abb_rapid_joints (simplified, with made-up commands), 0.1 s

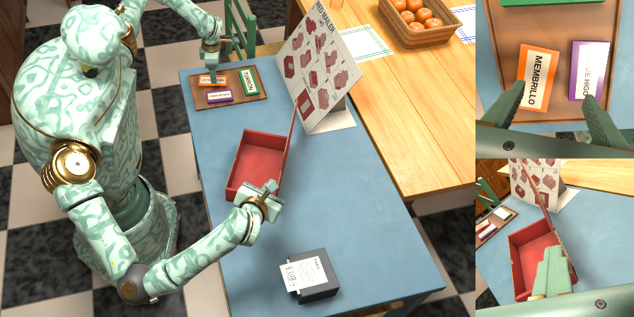R joints 62 46 -30 97 125 -80 -9, 588 -175 257, 30 84 -45, 92 -38 -10, 0. L joints 101 93 -101 129 110 -94 68, 360 406 87, 3 0 -100, 4 -100 0, 71. Torso joints 236. Base. Camera 558 -774 1213, -6 58 -82, 100 9 -1
T_ROB_R: MoveAbsJ [61.7,45.7,-29.6,97.2,124.6,-80.2,-9.0], v10, fine, tool0;
T_ROB_R: g_MoveTo 0.0;
T_ROB_L: MoveAbsJ [100.8,92.7,-100.8,129.1,109.5,-94.3,68.0], v10, fine, tool0;
T_ROB_L: g_MoveTo 70.6;
Set_torso [235.9];
Set_base [0.0,0.0,0.0];

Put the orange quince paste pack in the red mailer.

T_ROB_R: MoveAbsJ [61.9,40.2,-24.1,83.1,141.8,-91.4,-28.2], v600, fine, tool0;
T_ROB_L: MoveAbsJ [98.7,95.5,-102.8,127.4,107.3,-91.1,63.4], v300, fine, tool0;
